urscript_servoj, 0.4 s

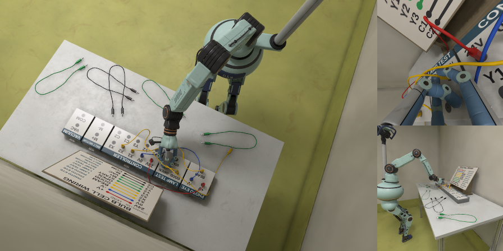R joints 35 49 99 131 46 26, 607 -299 80, 88 0 -48, -48 1 -88, 16, tips 0 27 99, 8 -5 144, -9 -6 144. Torso joints 269. Base. Camera 871 -332 1531, -31 8 -95, -9 99 11
servoj([0.6120, 0.8488, 1.7363, 2.2878, 0.7953, 0.4506])
rq_move(227)
set_thumb([0.000, 0.027, 0.099])
set_index([0.008, -0.005, 0.144])
set_middle([-0.009, -0.006, 0.144])
set_torso([0.269])
set_base([0.000, 0.000, 0.0000])

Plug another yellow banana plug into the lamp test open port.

servoj([0.6109, 0.8363, 1.7399, 2.2756, 0.7794, 0.4668])
rq_move(254)
set_thumb([0.000, 0.028, 0.100])
set_index([0.006, 0.006, 0.146])
set_middle([0.001, 0.000, 0.142])
set_base([0.000, 0.000, -0.0001])
